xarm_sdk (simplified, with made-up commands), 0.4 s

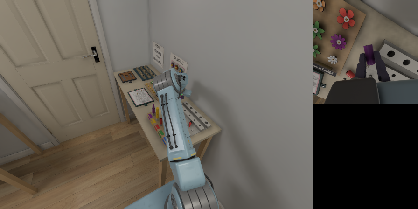R 644 -368 37, 20 -24 -95, -76 -64 0, 18. Camera 15 147 663, 67 -34 -66, -45 -89 0
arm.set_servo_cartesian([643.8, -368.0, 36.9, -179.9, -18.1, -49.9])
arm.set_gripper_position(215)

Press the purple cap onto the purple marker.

arm.set_servo_cartesian([618.7, -294.3, 81.0, -180.1, 4.7, -64.2])
arm.set_gripper_position(101)
